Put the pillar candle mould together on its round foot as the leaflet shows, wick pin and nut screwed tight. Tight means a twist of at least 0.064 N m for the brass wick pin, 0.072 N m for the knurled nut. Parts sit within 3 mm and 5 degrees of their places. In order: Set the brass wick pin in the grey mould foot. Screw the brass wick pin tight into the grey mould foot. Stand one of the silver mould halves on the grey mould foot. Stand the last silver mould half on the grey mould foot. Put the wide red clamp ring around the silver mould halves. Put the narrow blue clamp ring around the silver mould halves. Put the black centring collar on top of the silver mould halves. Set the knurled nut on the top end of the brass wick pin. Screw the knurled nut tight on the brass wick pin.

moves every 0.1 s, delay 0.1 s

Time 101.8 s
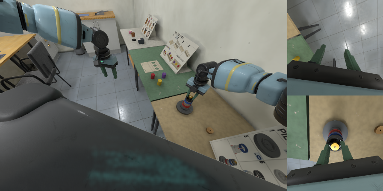C551 R574630350500600500575500434031e592550279 L446601363500600500404500527055e398513312

R500500500500442500500
R500501500500442500500
R500501500500443500500
R500500500500443500500
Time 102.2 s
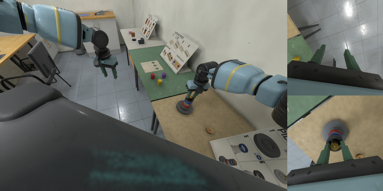C551 R574629350500600500599500514031e593552278 L446601363500600500404500527055e398513312

R500500500500442500500
R500500500500442500500e499500500
R500501500500442499500
R500500500500442499500
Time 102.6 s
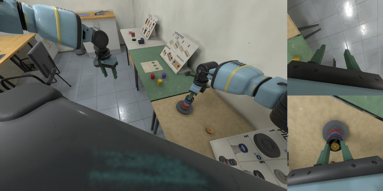C551 R574630350500600500553500585031e593553278 L446601363500600500404500527055e398513312

R499501499499443500500
R500500500500443500500
R501500501500442500500
R500500500500442500500
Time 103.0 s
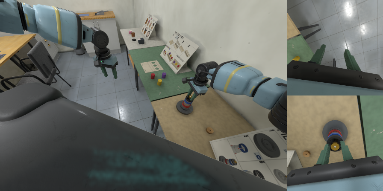C551 R574630350500600500470500596031e594554278 L446601363500600500404500527055e398513312

R500500500500448500500
R500501499500456499500
R500500500500470500482
R500499500500486500500
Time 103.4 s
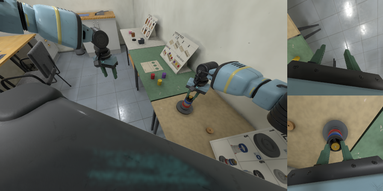C551 R574630350500600500412500548031e594556278 L446601363500600500404500527055e398513312

hold
R501500500
R501500500500510500500
R501500500500526500500
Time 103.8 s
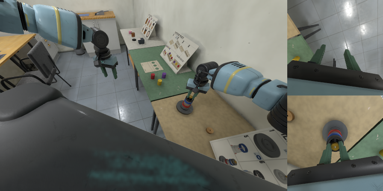C551 R574630350500600500407500536021e594556277 L446601363500600500404500527055e398513312

R501500500500541500500
R501500500500551500500e498495502
R501500500500557500500
R501500500500558500500
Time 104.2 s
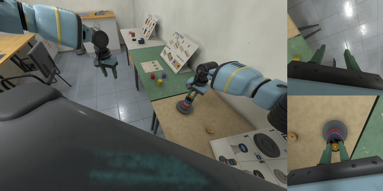C551 R574630350500600500440500580021e594555278 L446601363500600500404500527055e399513312

R501500500500559500500
R501500500500559500500
R501500500500558500500
R501500500500558500500
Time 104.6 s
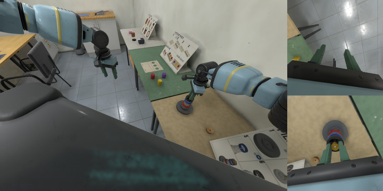C551 R574630350500600500523500597021e593554278 L446601363500600500404500527055e399513312

R501500500500559500500e500494501
R501500500501559500500
R501500500500558500500
R501500500500558500500
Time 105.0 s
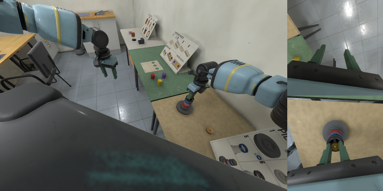C551 R574629349500600500589500545021e593552278 L446601362500600500404500527055e398513312

R501500500500559500500
R501500500500559500500
R501500500500558500500
R501500500500558500500
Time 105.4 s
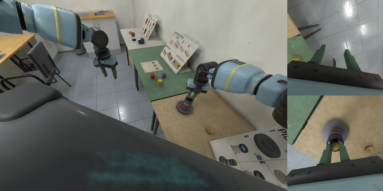C551 R574630349500600500592500461021e592551278 L446601362500600500404500527055e398513312

R501500500500558500500e496493501
R501500500500558500500
R501500500500558500500
R501500500500558500500
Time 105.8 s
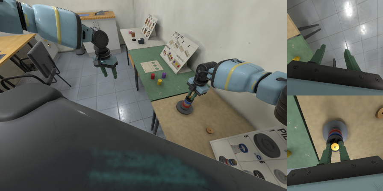C551 R574630350500600500529500404021e591549279 L446601363500600500404500527055e398513312

R500500500500559500500
R500500500500559500500
R500500500500553500500
R500500501500544500500
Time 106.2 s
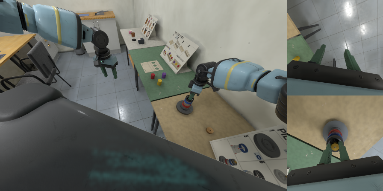C551 R574630350500600500445500417021e590547280 L446601363500600500404500527055e398513312

R500500501500530500500
R500500501501514500500
hold
hold
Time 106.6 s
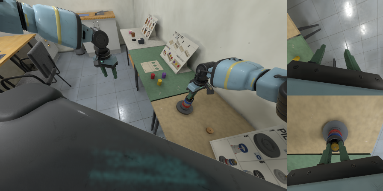C551 R574630350500600500413500450021e589546280 L446601363500600500404500527055e398513312

R501500501500500500515
R501500501500500500511
hold
hold
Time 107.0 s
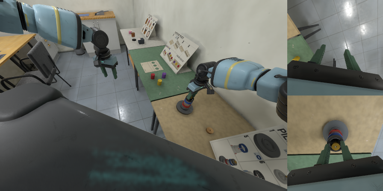C551 R574630350500600500413500451036e589547280 L446601363500600500404500527055e398513312

R499500499
hold
R500500500500499500506
hold
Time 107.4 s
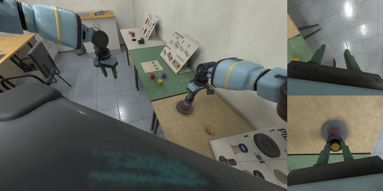C551 R574630350500600500413500450032e590546280 L446601363500600500404500527055e398513312

R500500500500497500500
R500500500500483500500
R500500500500467500500
R500500500500454500500
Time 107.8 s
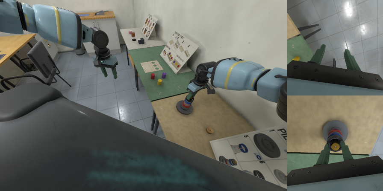C551 R574630350500600500420500441032e590547280 L446601363500600500404500527055e398513312

R500500500500446500500
R500500500500443499500
R500500500500442499500
R500500500500441500500
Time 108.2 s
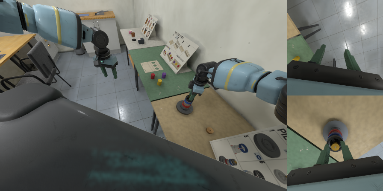C551 R574630350500600500483500401032e591549279 L446601363500600500404500527055e398513312

R500500500500442500500e502501499
R500500500500442500500
R500500500500442500500
R501500500500442500500
